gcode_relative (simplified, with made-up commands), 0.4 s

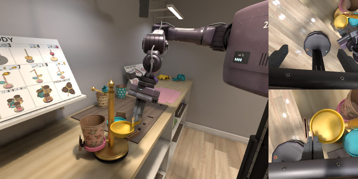R 486 -57 193, 28 24 -93, 65 -76 0, 1. L 499 117 521, 0 0 -100, 0 -100 0, 110. Base. Camera 557 398 443, -12 -95 -29, -99 12 4

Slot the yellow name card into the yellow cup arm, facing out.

T1 G91 G1 X10.7 Y30.2 Z-2.5 A1.6 B-2.1 C0.0 S0.2
T2 G91 G1 X0.2 Y-0.1 Z-0.1
